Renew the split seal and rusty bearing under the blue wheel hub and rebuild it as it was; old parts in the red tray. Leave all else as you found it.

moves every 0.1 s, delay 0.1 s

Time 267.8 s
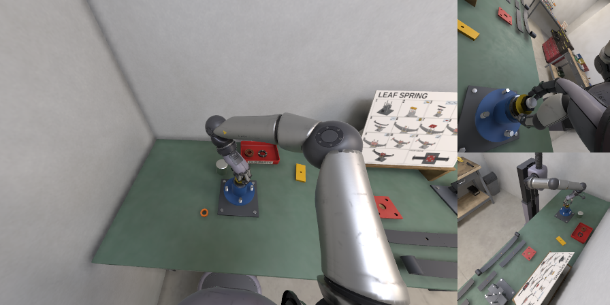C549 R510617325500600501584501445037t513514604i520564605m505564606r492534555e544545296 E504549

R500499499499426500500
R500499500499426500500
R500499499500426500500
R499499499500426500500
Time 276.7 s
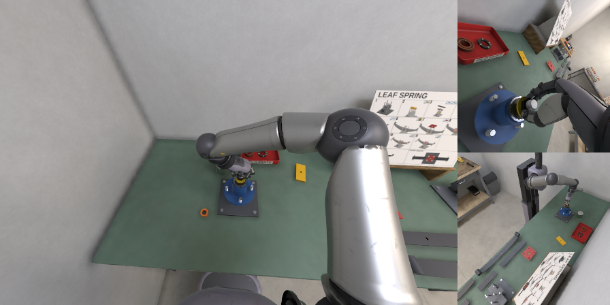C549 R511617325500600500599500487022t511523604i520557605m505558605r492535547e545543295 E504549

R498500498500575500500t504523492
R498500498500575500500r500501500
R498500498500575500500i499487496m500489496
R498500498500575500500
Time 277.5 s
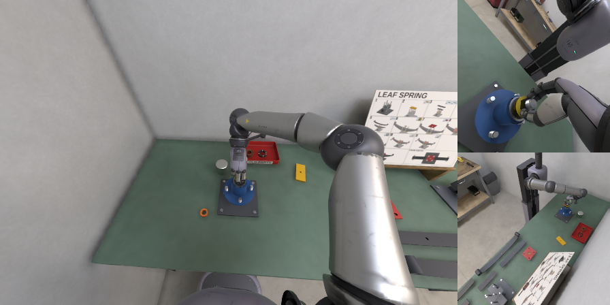C549 R510617325501600500471500404022t514523604i520557605m506557605r492536547e563553295 E504549

R497500499500561500500
R497499499500547500500
R497499499500528500500
Rt507524491m500492497
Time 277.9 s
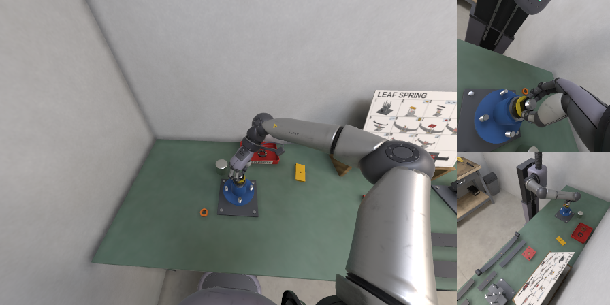C549 R510617325501600499417500444019t509523604i520555605m505555604r492536547e576554289 E504549

hold
hold
R498499498501500500500
Rt510524491m499493498
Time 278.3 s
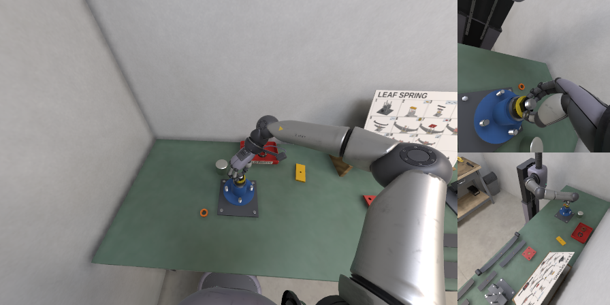C549 R510617325500600499413500450019t508524604i521555605m505555604r492536547e577554288 E504549

hold
Rt505512497i499495499m500497499
Rt499500500i500499500m501500500
Rt500498500i500501500m501502500
Rt500498500i500503500m500503500
Rt501497500i500504500m500504500
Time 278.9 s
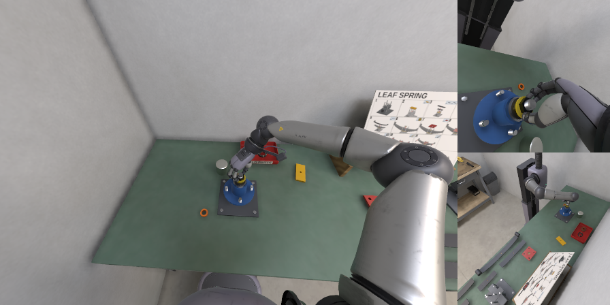C549 R510617325500600500413500450024t507520604i521557605m506557605r492536547e578554288 E504549

R499500499t502492500i500508500m500508500r500499502
Rt504492500r500499504
R499500499500500500500t504494500i499505500r500499504
Rt503498500r500499505
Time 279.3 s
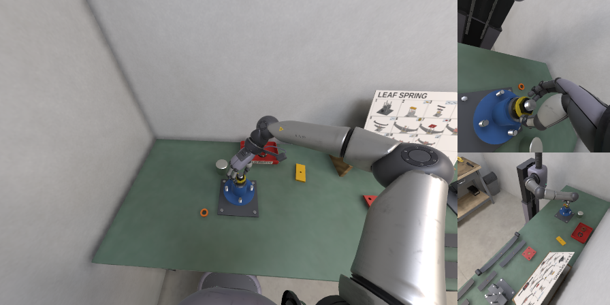C549 R510617325500600500413500450037t510514604i521564605m506564605r492535550e578554288 E504549

Rt502500500r500499504
Rm500501501r500499504
Rr500500502
hold
hold
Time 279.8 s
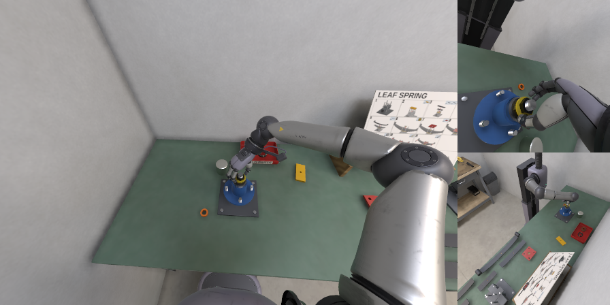C549 R510617325500600500413500450040t512513604i520565605m506565605r492534555e578554288 E504549

R499488499500493500500
R499477499500486500500
R498465500500479500500
R495462498500473500500t500498501i500503501m500503500
R481470491500466500500
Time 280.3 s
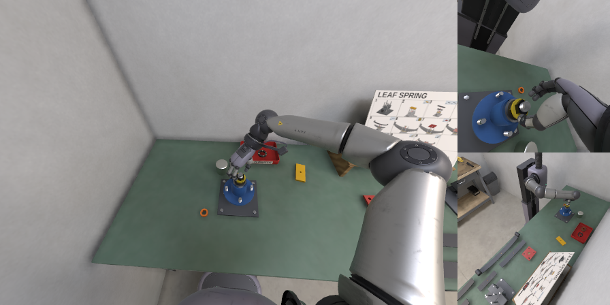C549 R510610325500600500422500437040t512513604i520565605m506565606r492534555e574551290 E504549

R464484482500459500500t500498500i500503500
R446500473500453499500
R436513468500450499500
R433525467500451500500
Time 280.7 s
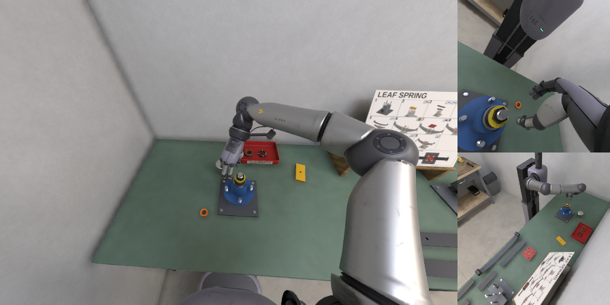C549 R501605321500600500453500412045t512511604i520568605m506568605r492534555e563550294 E504549

R437536468499455500500
R448550473500463500500
R461562478500471500500
R476572486500482501500
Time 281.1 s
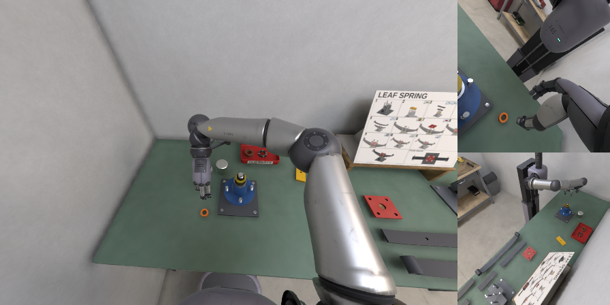C549 R479618310501600500509500400045t512511604i520568605m506568605r492534555e535559301 E504549

R488574492500491501500
R496563497
R499547498501499500500
R500527499
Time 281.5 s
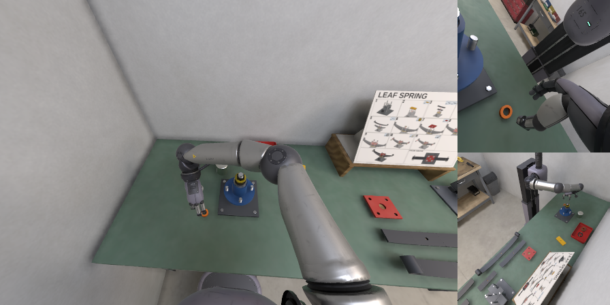C549 R475641307500600499521499402045t512511604i520568605m506568605r492534555e528572301 E504549

hold
hold
hold
hold
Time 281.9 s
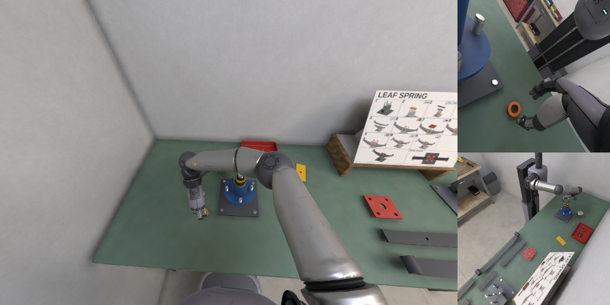C549 R475646307501600500521500402045t512511604i520568605m506568605r492534555e527574301 E504549

hold
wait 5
R501507499
R502515499
R502523499
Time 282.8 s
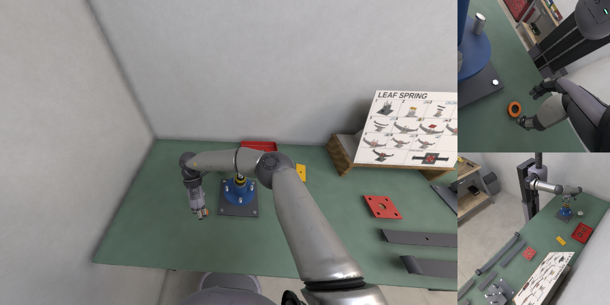C549 R475648307501600500521500402045t512511604i520568605m506568605r492534555e527575301 E504549

R501526500500500501500
R500524500
R500521499t500505500i500496500m500495500
R500513499500500500500t500513500i500488500m500488500
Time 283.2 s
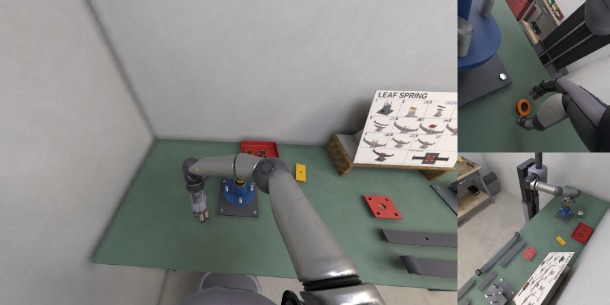C549 R475656307500600500521500402044t512511604i520568605m506568606r492534555e526580300 E504549

Ri500488500m500488500
Rt500501500i500499500m500499499
Rt501504499i500499500m499498499r500500499
Rt501510498i499497499m499495498r500500497
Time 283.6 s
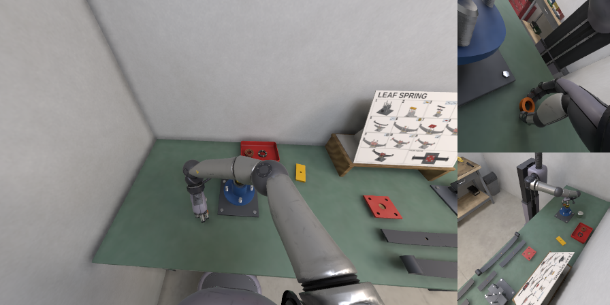C549 R475658307500600500521500402029t512519604i520561605m506561605r492534555e526581300 E504549

Rt501513497i499494498m499493498
Rt501508498i499496499m500494499
Rt500508498i500496499r500500498
Rr500500498
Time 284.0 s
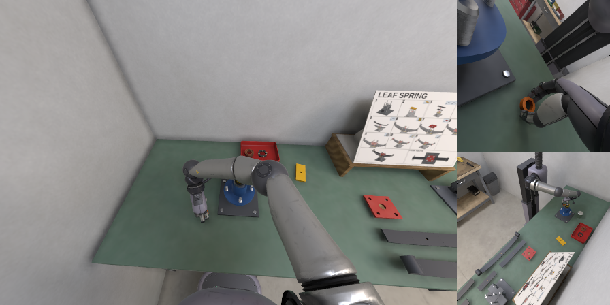C549 R475658307500600500521500402025t513521604i520559605m505559605r492534552e526581300 E504549

Rr500500498
hold
Rr500500498
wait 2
R500492500r500501498
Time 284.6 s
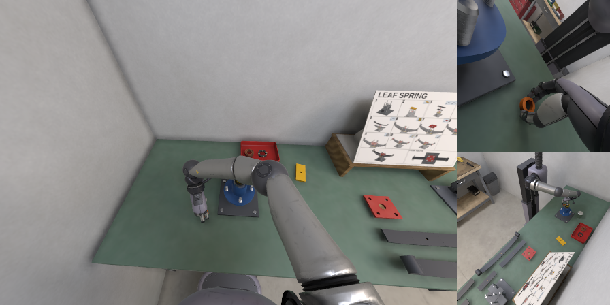C549 R475658307500600500521500402025t513521604i520559605m505559605r492534549e526581300 E504549

R500482500
R500461500500504500500
R500442499500508500500
R501425500500512500500m500495498r500501499
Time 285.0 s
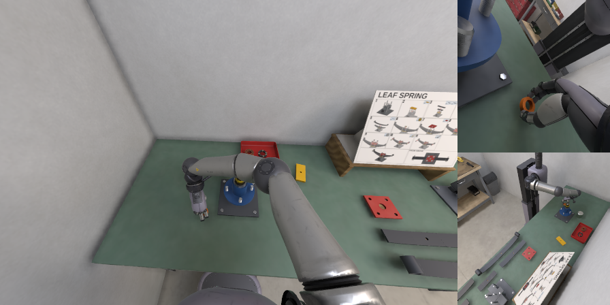C549 R475650307500600500519500402025t513521604i520559605m505559605r492535547e529575301 E504549

R504417501500514500500
R514417506500517500500t500511498i499495500m500494498
R527422512499518500500t500512497i499495499m500493498
R545436522499519500500t500513497i499494499
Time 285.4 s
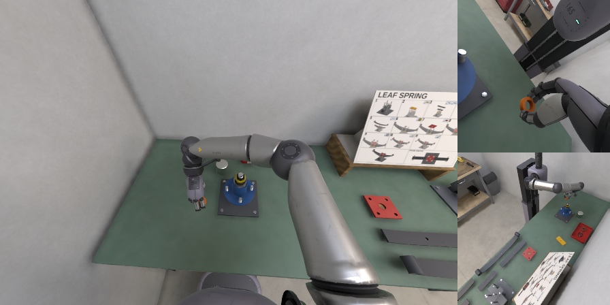C549 R478624308500600501502501400025t512521604i520558605m505558605r492536546e540559301 E504549

R560451529499518500500t501513497m500492498
R570468535500517500500i499494499
R572480536500515499500t501511498i499495499m500493498
R559495529500513499500t501513497i499494499m500492497
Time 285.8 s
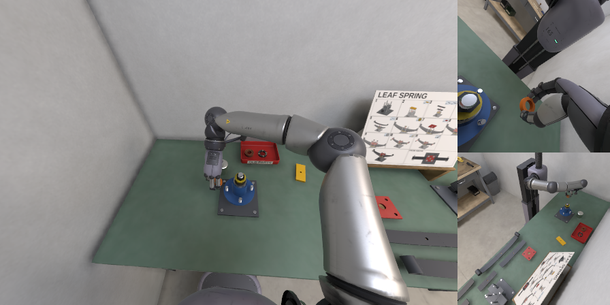C549 R494609317499600500484500401024t512521604i520558605m505558605r492536546e553554298 E504549

R541506520500510499500
R521509510
R508506504500503499500t501510498i500496499m500494498
hold
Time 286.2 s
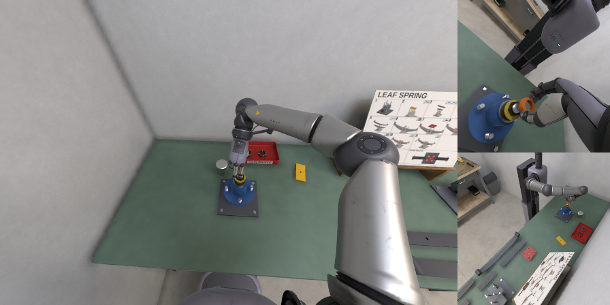C549 R510609325500600500471500404024t512521604i520558605m505558605r492536546e563554296 E504549

hold
Ri499497499m500495498
hold
hold
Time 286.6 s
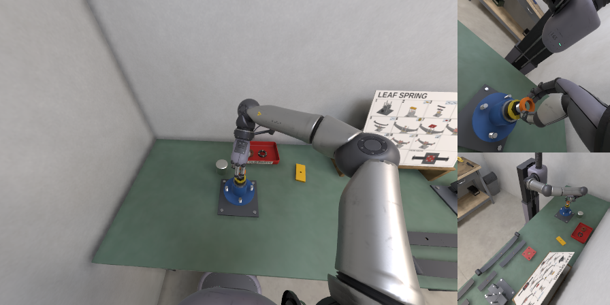C549 R511609326500600500470500405025t512521604i520558605m506558605r492536546e564555296 E504549

hold
hold
R498499499
hold
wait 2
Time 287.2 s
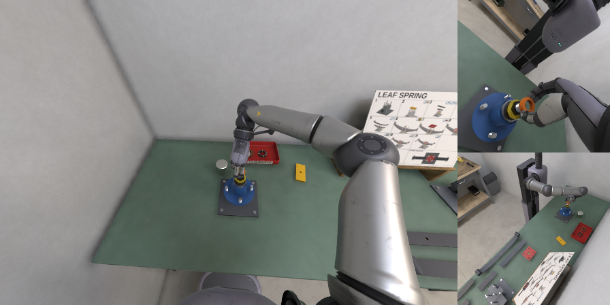C549 R511609326500600500470500405025t512521604i520558605m506558605r492536546e563555296 E504549

hold
R499501499
R499504499
R499507499
R499510499
R499511499
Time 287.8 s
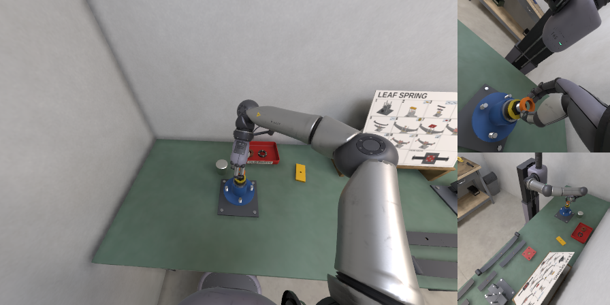C549 R511611326500600500470500405025t512521604i520558605m506558605r492536546e563555296 E504549

R499510499t501507499i500497500m500495499
R499506499t500502500i500499500m500498500
R499503499t500499500i500501500m500501500
Rt500498500i500502500m500502500
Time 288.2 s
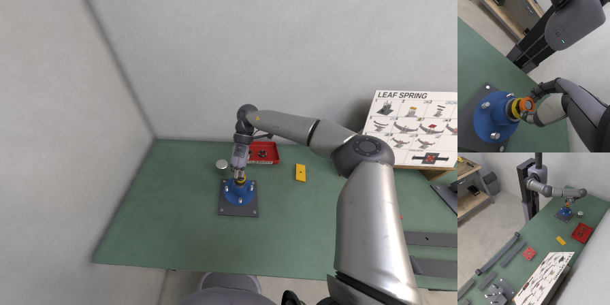C549 R511614325500600500470500405026t512520605i520559605m506559605r492536546e563557296 E504549

Rt500497500i500503500m500503500
Rt500496500i500504500m500504500
Rt500492500i500507500m500507500r500499504
Ri500506500m500506500r500498506
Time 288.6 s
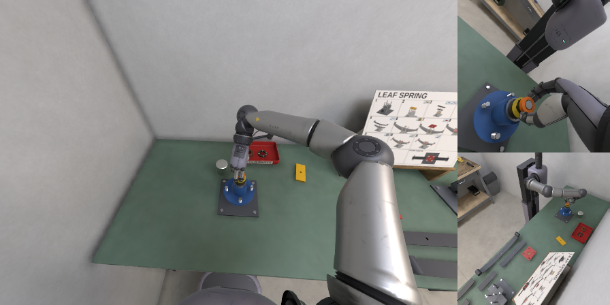C549 R511614325500600500470500405033t512517605i520562605m506563605r492536546e563557296 E504549

Rr500498507
Ri500502500
Rr500500503
Rr500500502
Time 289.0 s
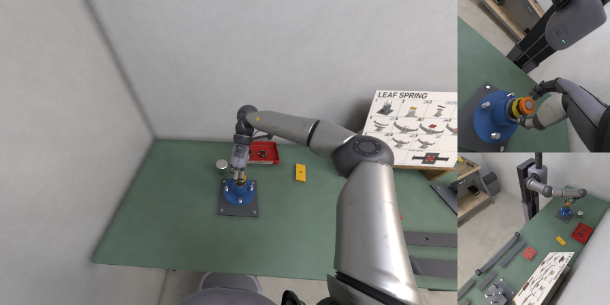C549 R511614325500600500470500405044t512511605i520567605m506568605r492534553e563557296 E504549

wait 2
R499493499
R499487498t501504500i500496500m500495500
R499487498t501512500i500488500m500488500
Rt500512500i500488500m500488500
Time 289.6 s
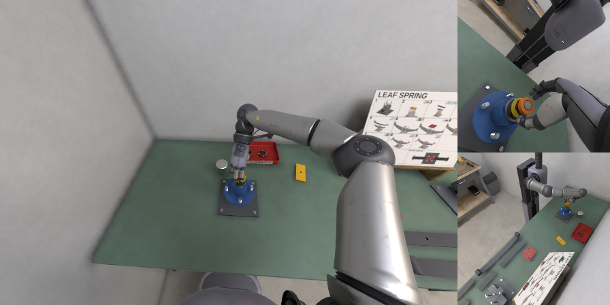C549 R511612325500600500470500405041t512512605i520566605m506565605r492534555e564555296 E504549

Rt500503500i500497500m500499500
Rt501514496i499493498m499493497r500500499
Rt500503500i500497500m500497500r500500501
Rt501513496i499492498m499492497r500500499
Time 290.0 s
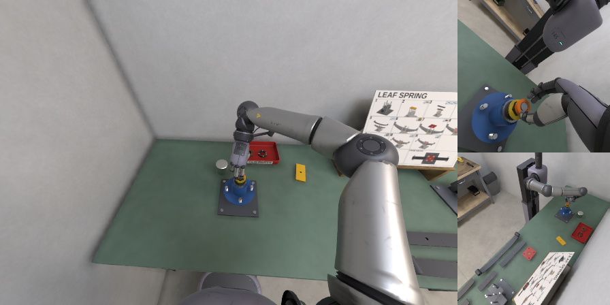C549 R511611325500600500470500405019t513525604i520556605m505556604r492534555e564555296 E504549

R499499499t503525489i498486496m499487495r500500498
Rt500502500i500499500m500498500r500501500
Rt501509497i500495499m500495499r500501499
Rt498485506i501507502m501508504r500500502
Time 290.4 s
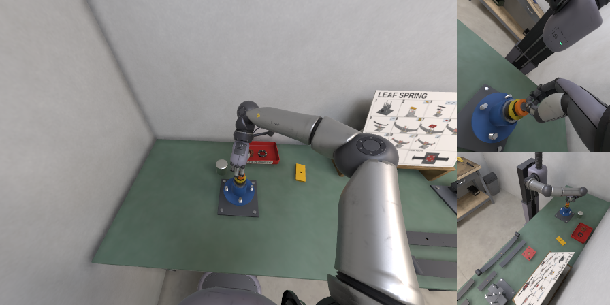C549 R511611325500600500470500405000t514540599i519548603m504546601r492534554e564555296 E504549

Rt499488504
hold
hold
R499503499
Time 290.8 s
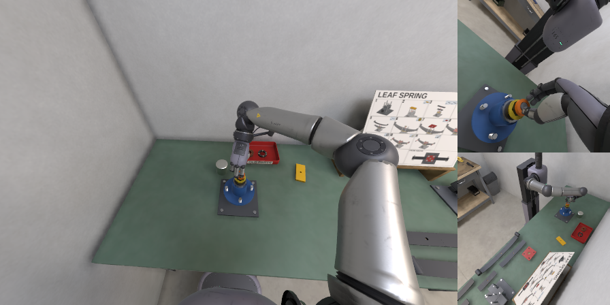C549 R511611325500600500470500405015t513526605i520554605m505554605r492534556e564555296 E504549

R499506499
R499508499
R499508499
R499509500
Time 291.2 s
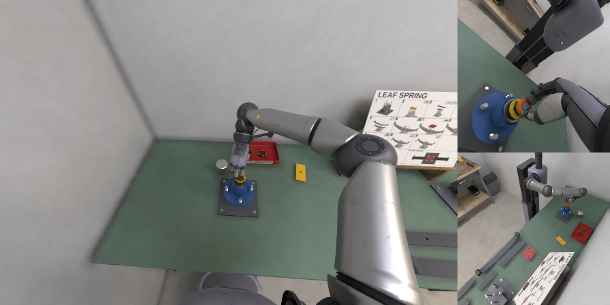C549 R511612325500600500470500405017t513525605i520554605m505554605r492534556e564556296 E504549

R500511500500500500500
R500513501
R500515501t500501499m500502502
R500516501m500503502
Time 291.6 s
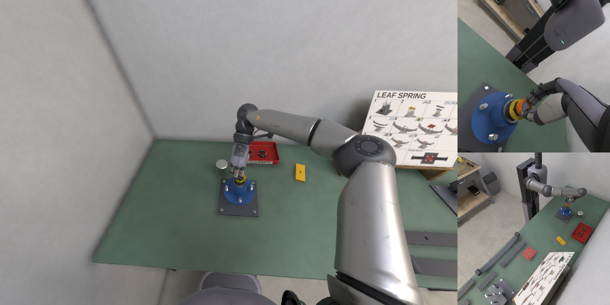C549 R510613326500600500470500405017t513524605i520554605m505552604r492534556e564556297 E504549

Rm500503503
Rm500504503
R500513502t501508498i500497499m500500501r500500499
Rt501509498i500496499r500500498
Rt501510498m500499501r500500497
Rt501511498i499496499m500498501
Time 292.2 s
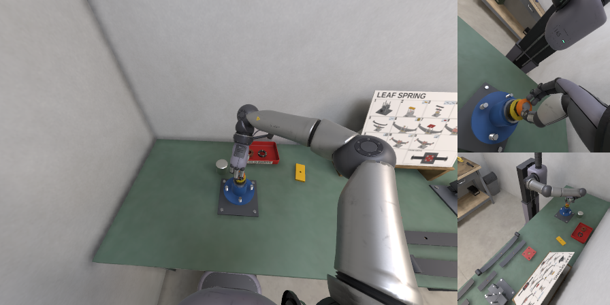C549 R510613326499600501470501405017t512524603i520553605m505552603r492534553e564556297 E504549

Rt501512498i499496499r500500498
Rt501513497m500497500r500501498
Rt502514496i499495498
R500510501t502515496i499494498m500497500
R499504500t502515496r500500499
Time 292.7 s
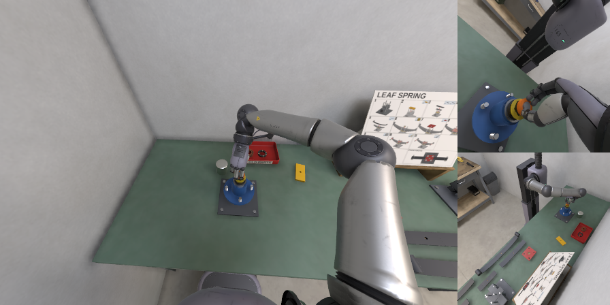C549 R511613326500600501470501405014t512525603i519554605m505550602r492535551e564556297 E504549

R499499500t502516496i499492498m500497500
R499493500t502517495r500500498
R499491499t502514496i500494499m500498500r500500499
Rt501502499i500501500m500505501r500500502
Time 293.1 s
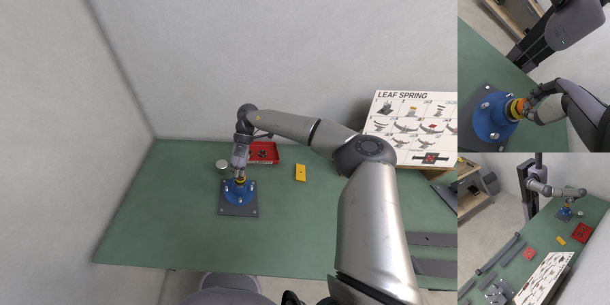C549 R511612325500600500470500405012t512527604i519554605m505551604r492535550e564556296 E504549

Rt500489501i500509500m500513502r500499505
Rt499478503i501516501m500516502
Rr500500504
hold
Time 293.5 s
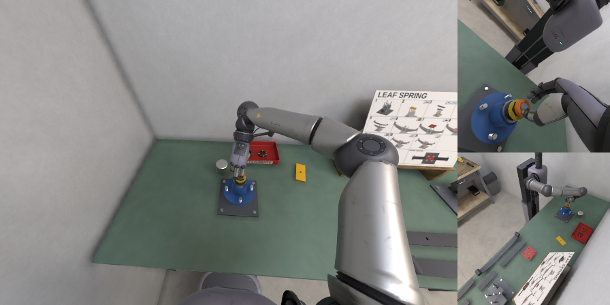C549 R511611325500600500470500405026t513522604i520560605m505561605r492534554e564555296 E504549

Rt500496500r500500501
hold
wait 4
R499501499
R499506499
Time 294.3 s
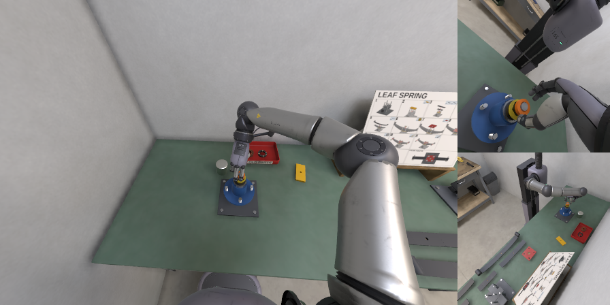C549 R511611325500600500470500405041t512513604i520566605m505566605r492534556e564555296 E504549

R499510499
R499512499
R499510500
hold
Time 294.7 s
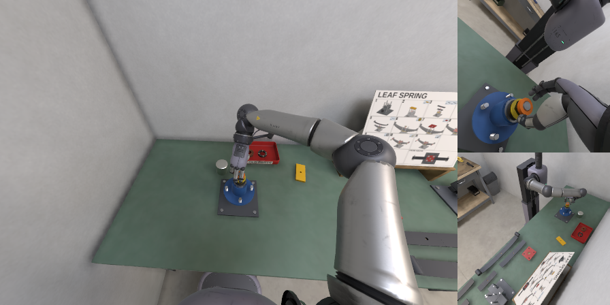C549 R511614325500600500470500405041t512513604i520566605m505566605r492534556e564557296 E504549

hold
hold
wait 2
Rt500509500i500491500m500491500
Rt500503500i499499500m500499500
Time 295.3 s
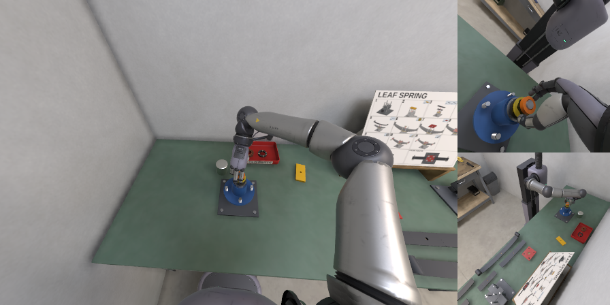C549 R511615325500600500470500405038t512514604i520565605m505565605r492534556e563557296 E504549

Rt501508499i499497499m500497499r500500499
Rt500504500i500494500m500494500r499500500
Ri500495500m500495500
Rt500498500m500495500
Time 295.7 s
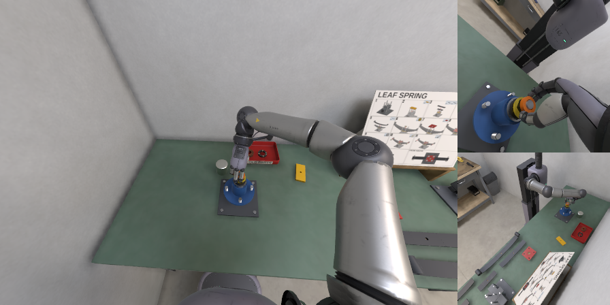C549 R511615325500600500470500405027t513520604i520559605m505559606r491534555e563557296 E504549

Rt500501500m500499500
R499500499t501507498i500497499m500497498r501500499
Rt501513497i499494499m500494498r501500497
Rt501514497i499493499m500493498
Ri499493498
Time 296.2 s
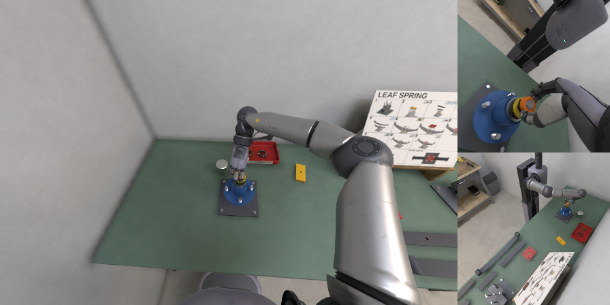C549 R511615325500600500470500405024t513521604i520558605m505557605r492534553e564557296 E504549

Rt501513497m500493498r500500498
Rr500500498
Rr500500498
hold
Rr500500498
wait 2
R500498499r500501498
R500497499
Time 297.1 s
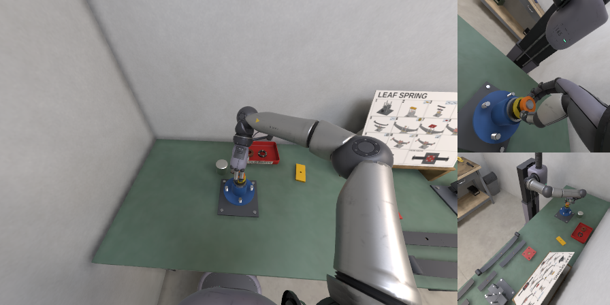C549 R511615325500600500470500405024t512521604i520557605m506557605r492534549e564557296 E504549

hold
hold
R499497499r499501499
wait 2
R500499499t501507499i500497500m500497499
Rt500499500i500499500m500499500r501499501
R500500499t500498500i500501500m500501500
Rt500497500i500503500m500503500
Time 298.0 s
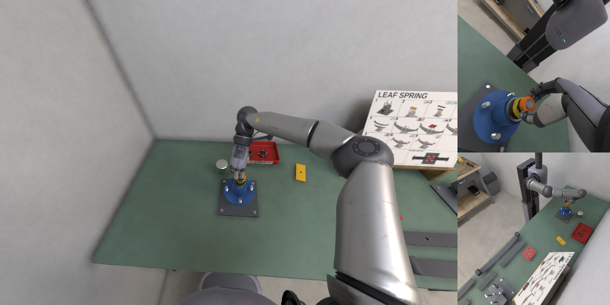C549 R511615325500600500470500405025t512520604i520558605m506558606r491536547e564557296 E504549

Rt500497500i500504500m500504500
Rt500493500i500508500m500510500r500500502
Rt500493500r500499504
Ri500505500r500499505
